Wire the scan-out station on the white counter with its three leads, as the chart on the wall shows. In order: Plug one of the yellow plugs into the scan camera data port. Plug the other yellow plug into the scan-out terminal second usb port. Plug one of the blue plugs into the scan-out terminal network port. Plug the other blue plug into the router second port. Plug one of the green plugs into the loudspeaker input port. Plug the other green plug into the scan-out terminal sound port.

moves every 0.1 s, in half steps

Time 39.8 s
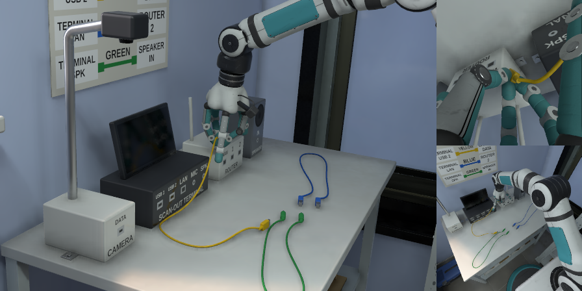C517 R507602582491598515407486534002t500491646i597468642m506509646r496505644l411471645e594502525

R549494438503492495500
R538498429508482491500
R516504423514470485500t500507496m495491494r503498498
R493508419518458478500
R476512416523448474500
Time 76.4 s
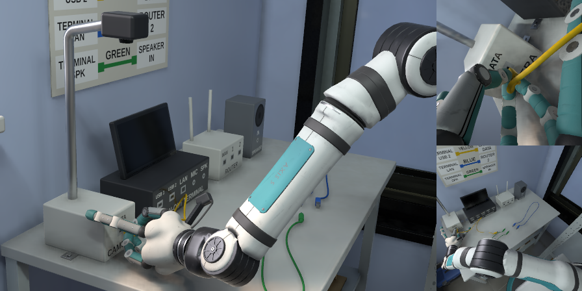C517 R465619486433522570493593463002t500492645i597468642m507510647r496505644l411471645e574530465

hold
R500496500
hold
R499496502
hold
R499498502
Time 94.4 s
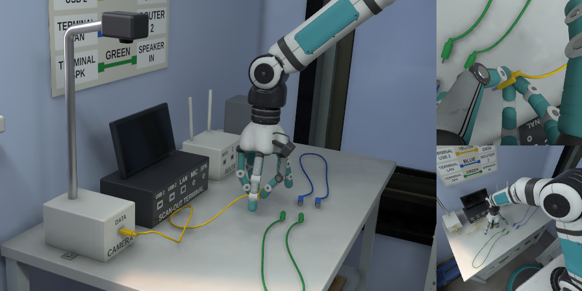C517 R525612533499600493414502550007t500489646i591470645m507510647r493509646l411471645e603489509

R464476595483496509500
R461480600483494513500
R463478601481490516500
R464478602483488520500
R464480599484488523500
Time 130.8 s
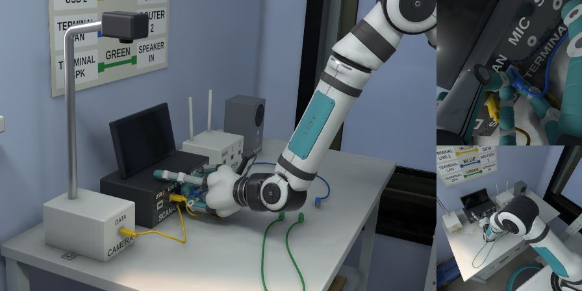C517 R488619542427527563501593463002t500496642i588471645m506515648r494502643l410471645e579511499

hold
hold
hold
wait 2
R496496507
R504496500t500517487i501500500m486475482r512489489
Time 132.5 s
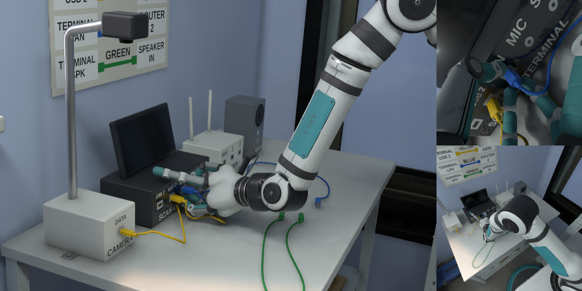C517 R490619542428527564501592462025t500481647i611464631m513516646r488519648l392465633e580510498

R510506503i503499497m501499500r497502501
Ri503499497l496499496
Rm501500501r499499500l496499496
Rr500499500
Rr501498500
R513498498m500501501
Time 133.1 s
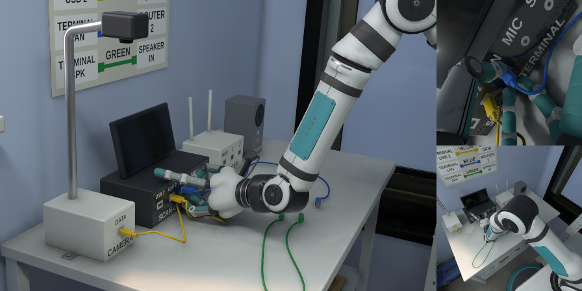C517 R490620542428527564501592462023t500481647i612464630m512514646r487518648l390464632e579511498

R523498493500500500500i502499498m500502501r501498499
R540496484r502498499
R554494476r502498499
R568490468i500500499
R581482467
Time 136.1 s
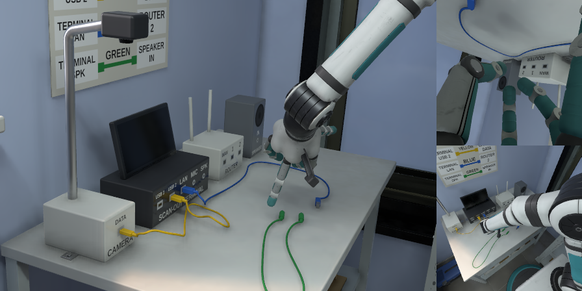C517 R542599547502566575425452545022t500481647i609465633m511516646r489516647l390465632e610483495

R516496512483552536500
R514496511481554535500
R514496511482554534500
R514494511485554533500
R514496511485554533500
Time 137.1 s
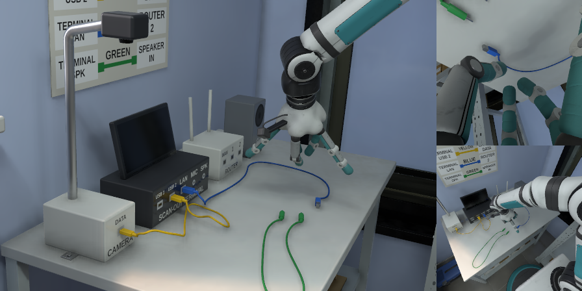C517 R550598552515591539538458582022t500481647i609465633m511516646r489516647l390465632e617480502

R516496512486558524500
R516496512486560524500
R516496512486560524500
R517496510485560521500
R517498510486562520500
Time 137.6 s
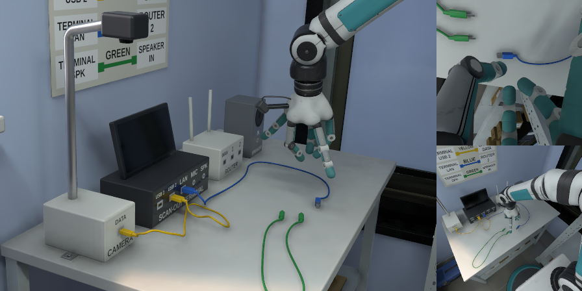C517 R553598554511598518585481549022t500481647i609465633m511516646r489516647l390465632e621478506

R515498509486562520500
R517498510484560519500
R521504515486556515500
R526516518488548512500t500499500m501501500r499501500
R533530520490536508500
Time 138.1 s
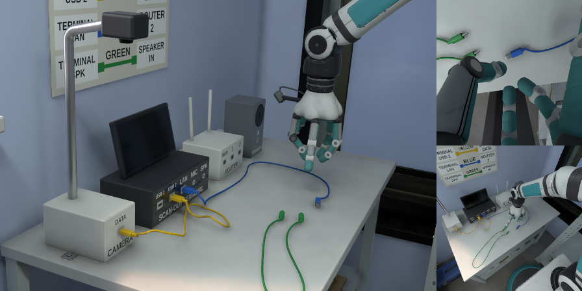C517 R558601557502600502600498501023t500481647i609465633m511516646r489516647l390465632e625478510

R537538520494522506500
R532534517498510503500
R525528513
R512514507500500500500
R505504503
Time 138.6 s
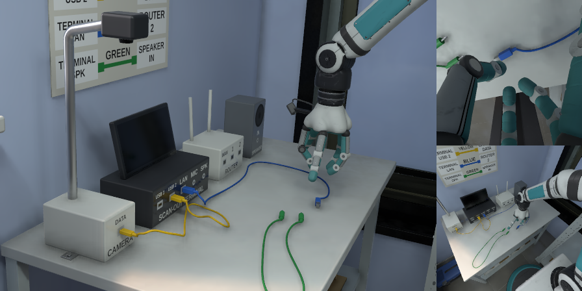C517 R564608561500600500600500493024t500480647i609465633m512517646r488517647l390465632e625479513

hold
hold
R503510499
R501524498500498500500
R501540498
R501552498500496500500
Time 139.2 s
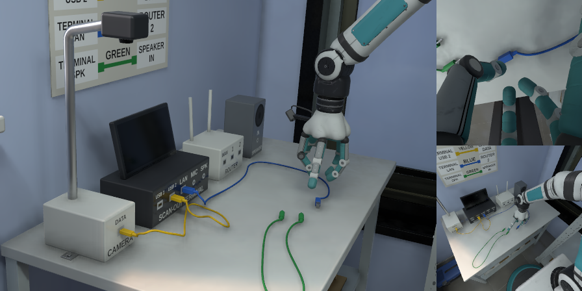C517 R564612561500600500600500494024t500480647i609465633m512517646r488517647l390465632e622480516

R502558497
R502556497
R503544499501498503500
R502530501
R502516501
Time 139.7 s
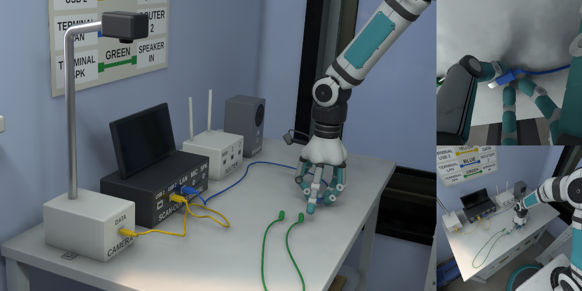C517 R564627560500600500600500496024t500480647i609465633m512517646r488517647l390465632e615485521

R503508499500500500500
hold
Rt500502500m499499500r501498500l497499497
Rt500505500m498496500r503496500
hold
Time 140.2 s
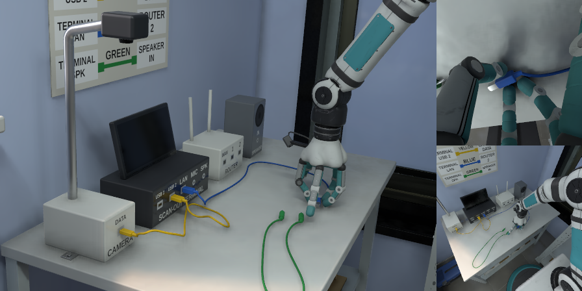C517 R564628560500600500600500496019t500483647i609465633m511515647r490514647l390464632e615486521

Rt500505500m497496500r503496500
Rt500505500m497496500r503496500
Rt500505500m497496500r503496500
Rt500500499m500500499r503496500
Rt500503498m498497498r502498498l498499498
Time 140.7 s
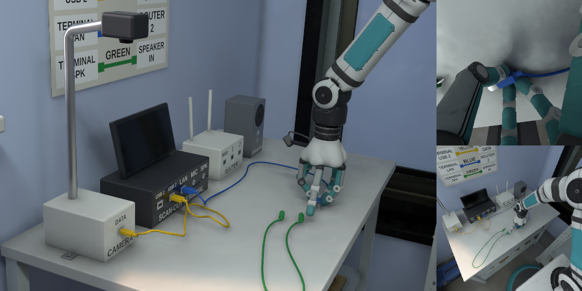C517 R564628560500600500600500496012t500486647i609465633m509513647r493510647l390464632e615486521

Rt500507495i502499498m497495496r503496496l500499500
Rt500511494i498500501m495493496r504495496l503501503
Rt500510495i495501504l506502505
Ri495502504m496494497r503494497l507503506
Ri497501503l507502505
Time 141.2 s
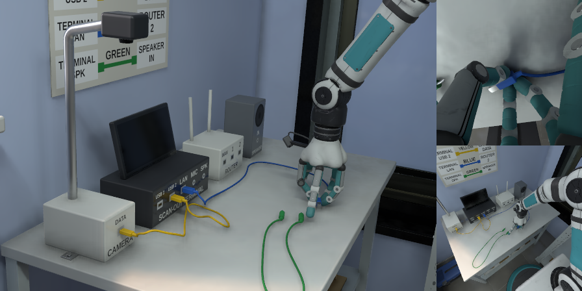C517 R564628560500600500600500496010t500488646i602467639m508512646r493511646l395466637e614486521

hold
Ri499500500m497493496r503493496l504501503
Ri498501501l505502503
Ri496501503
Ri494502503l502501501
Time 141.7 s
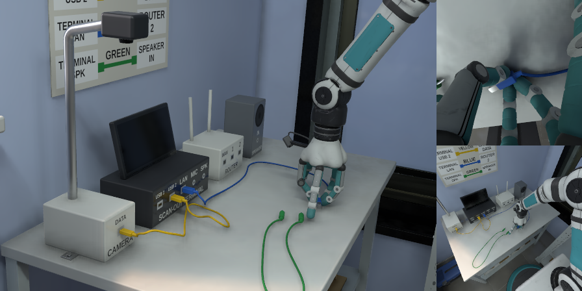C517 R564628560500600500600500496010t500488646i599468641m508512646r493510646l404469642e614486521

R504498500t500508496i496501502m497494497l503501502
R504490500i499500500r502494497l504501502
R502474501i497501501m498494497
R500458500
R495450501500492500500i496502502l502501501
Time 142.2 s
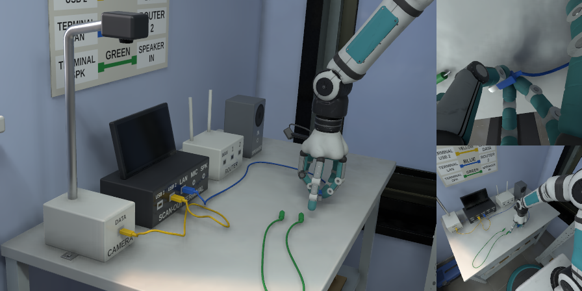C517 R564622560500600500600500497010t500487647i592470644m508511646r493510646l408470644e617484519

R488448504497480501500i497501502l502501501
R476456509496466502500l502501501
R468468511495452504500l502501501
R460478513492442505500
R456486515494438506500
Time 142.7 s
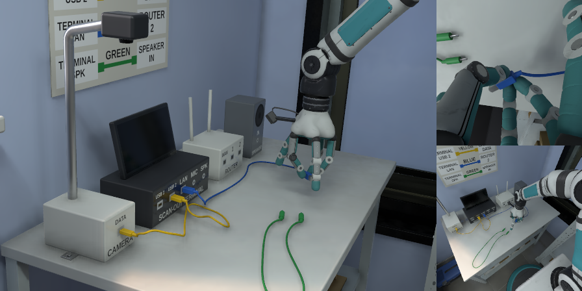C517 R556613563498600496594503533010t500487647i590471645m508511646r493510646l410471645e618483518

R455488517495436509500
R456488515494434510500
R456488515496434511500
R454488514495434513500
R454488514496436514500
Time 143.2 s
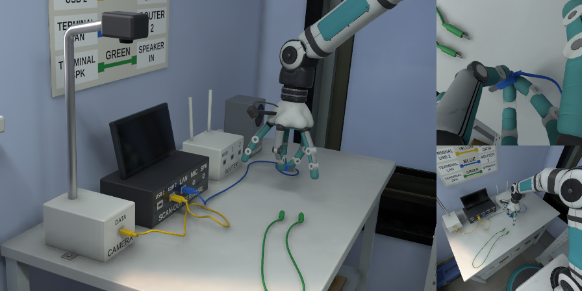C517 R541609567493599487551514585010t500487647i590471645m508511646r493510646l410471645e612488523

R456488515498436515500
R457488514497436517500
R457488514498436520500m498494497r501493497l501500500
R456488515499436521500
R456488515499436521500
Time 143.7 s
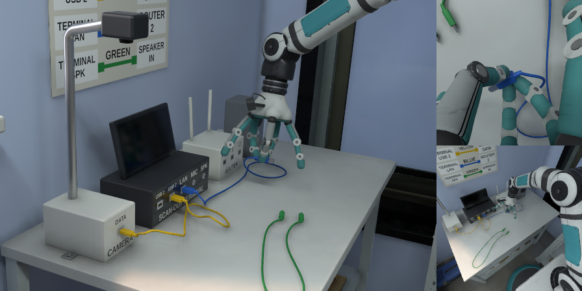C517 R528607571487597480490519598010t500487647i590471645m508511646r493510646l411471645e606494528

R458490515501436522500
R458490515503438523500
R457488514502438524500
R458488512503438525500
R460488513505440526500
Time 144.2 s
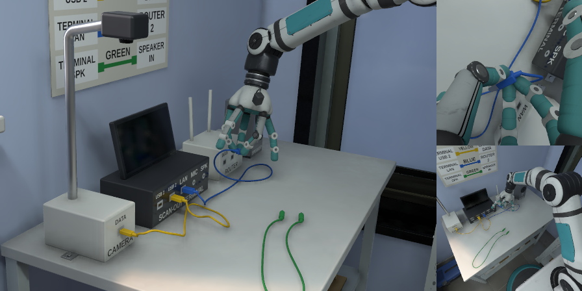C517 R516604575480594472433508574010t500487647i590471645m508511646r493510646l411471645e601502533

R460488513505440526500
R461492514505444526500
R463498515506452525500
R467508515505464519500
R472518516503476514500
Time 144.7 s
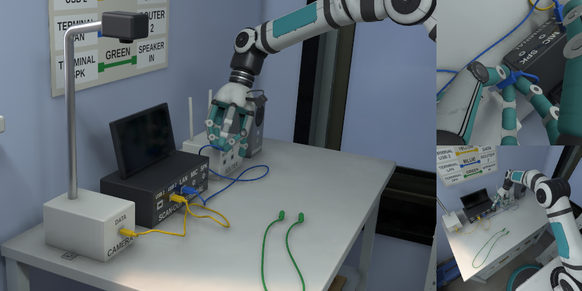C517 R506603578475591467409490540010t500487647i590471645m508511646r492510646l411471645e596511538

R476524516502488508500
R482524515
R489518510
R494512506m499494498
R498504503
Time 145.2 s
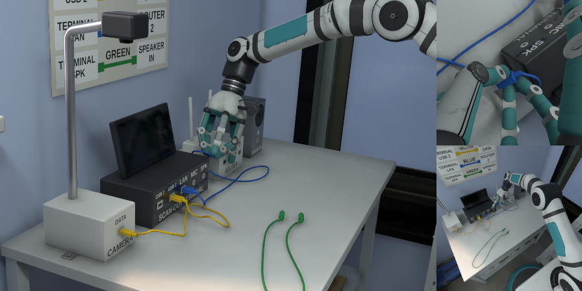C517 R501610582474590466407486535010t500487647i590471645m508511646r493510646l411471645e592519542

hold
hold
R504496505
R505494510503500499500
R505490510507500497500
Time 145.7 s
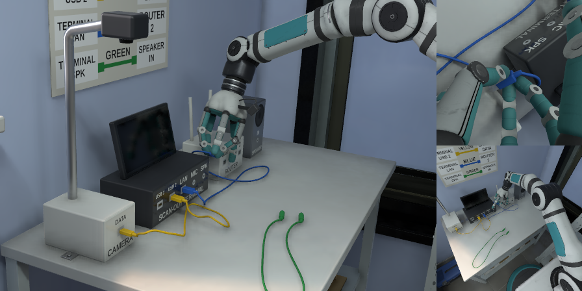C517 R501609583474591467407486535010t500487647i590471645m508511647r493510646l411471645e592520542

R506484506512502496500
R505482503520504493500
R505482503527504490500
R505484503533504487500
R505486503534506486500
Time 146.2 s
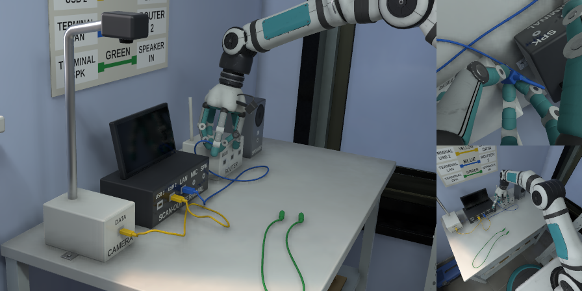C517 R502605585482598490407486535010t500487647i590471645m508511647r493510646l411471645e592513536

R503486502533506487500
R504486505532504489500m496495496r504495496
R505486508527502490500
R505488508520502493500
R503494502512502496500
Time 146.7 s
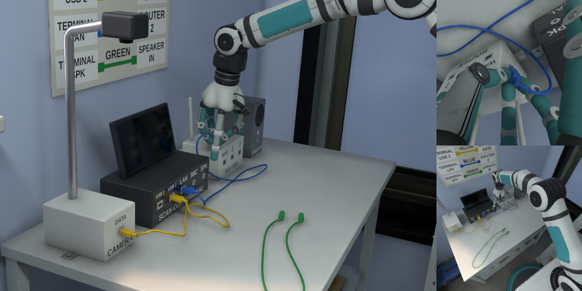C517 R503603587491598515407486534005t500490645i590471645m509512647r495505643l411471645e592508529

R502498497m496493496r501499500
R502498497
hold
Rt500505498m496494497r501500500
Rt500503498i501500499m496495497r500501500l498499499
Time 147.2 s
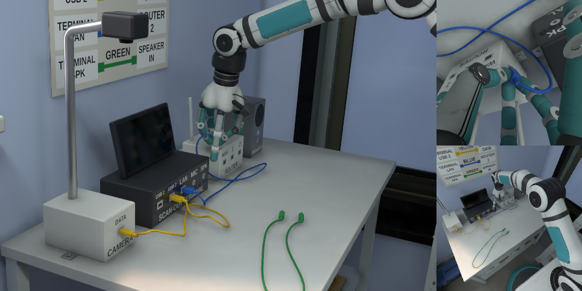C517 R503603587491598516407486535006t500490646i590471645m509512647r495505644l411471645e591507528

Rt500505498i503499498m496494497r501500500l497499498
R502494497t500508495m494491494r503497498
R507490492t500509494i501500499m493490493r504496497l499500500
R518486490t500509494i499501501l501500501
R534482490t500509495i498501501m493490494
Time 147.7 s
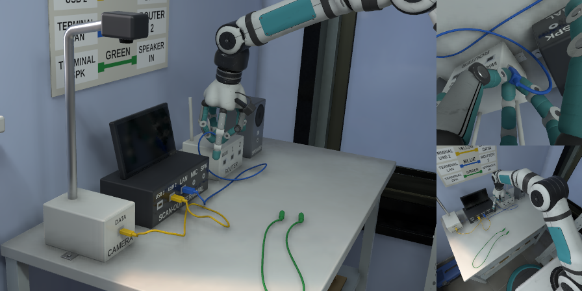C517 R505601585491598516407486534005t500491645i591471644m508512647r495505644l409470644e593505527

R560486494l502501501
R577490500500496500500
R580496506504486505500
R571502510509474508500
R553508513514460511500
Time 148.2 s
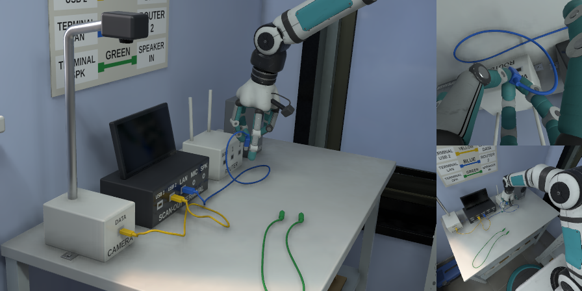C517 R523600586484597519404480519005t500491645i590471645m508512647r495505644l410471645e606492523

R533512515522450513500
R523512516529446513500t500510494i499500500m492488493r504496497l501500500
R520512517533444511500t500512493m492487492r505495496
R519512516537444508500t500513492m491486491r506494495
R517514515541446506500m491486490
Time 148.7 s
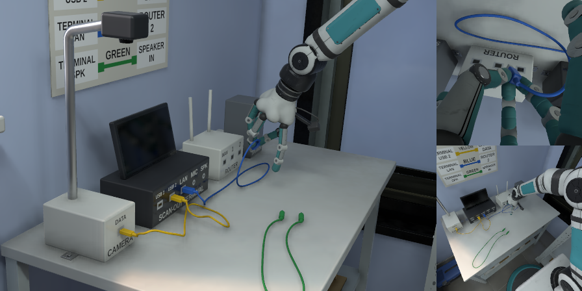C517 R528604591461586533411474462004t500491645i589471645m509512647r495505643l411471645e615486521

R517514518545450503500
R516514516546452502500
R513510510538464499500
R513506510529476499500
R511504509526482499500
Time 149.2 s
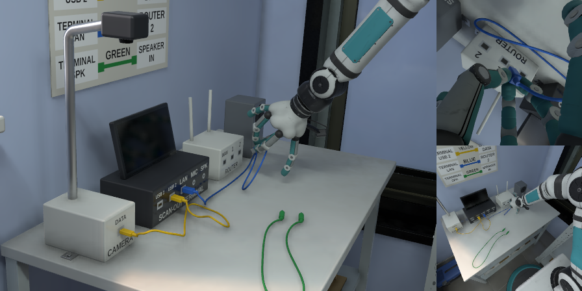C517 R531607594447572545431495428004t500491645i589471645m509512647r495505643l411471645e616485522

R509506508524482498500
R510508511534476495500t500511493m491487491r505495496
R512512514546470493500t500510494m492488492r504497497
R517514515554468488500t500509494
R517514515558468486500t500511493r504496496
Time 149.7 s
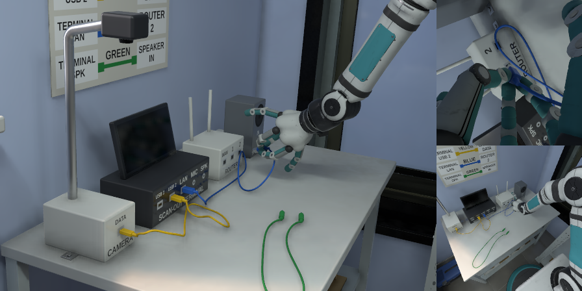C517 R534609598439557556454531417004t500491645i589471645m508512647r495505643l411471645e614488526

R516514516560472485500t500512492m491486491r505495496
R516514516561476483500t500513491m491486490
R514514515562478482500m491487491r506494495
R515514514562482479500
R510516515556486480500
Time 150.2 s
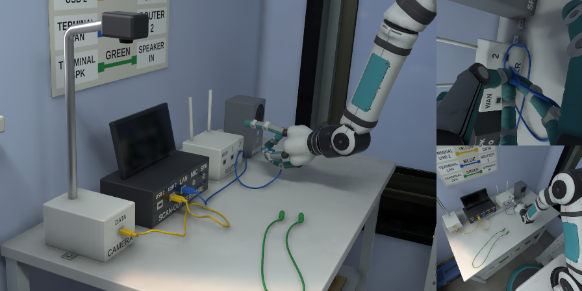C517 R537613603434533568481580443004t500491645i589471645m509512647r495505643l411471645e607497534

R500518516550490483500
R490520517537494489500
R481522516522498495500
R478518513511500497500t500511493m492489492r504495496
R481512508t500508495m493490494r503497498
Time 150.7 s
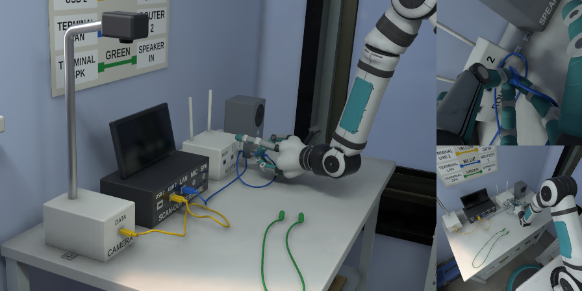C517 R533618607434521572490593464004t500491645i589471645m509512647r495505643l411471645e599509540

R490506505
hold
Rt500509495
hold
hold
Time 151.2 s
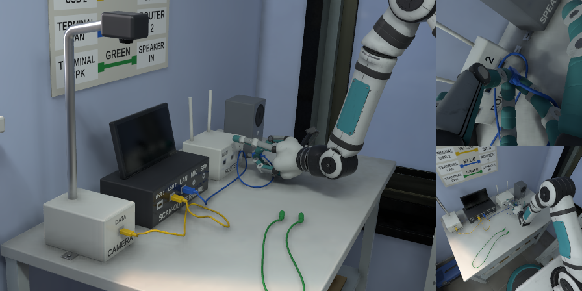C517 R532619608434521572489593464004t500491645i589471645m509512647r495505644l411471645e598510540

R502498504498498499500
R503498514498494499500
R505498526498492496500
R509500536496490495500
R508498537496488495500
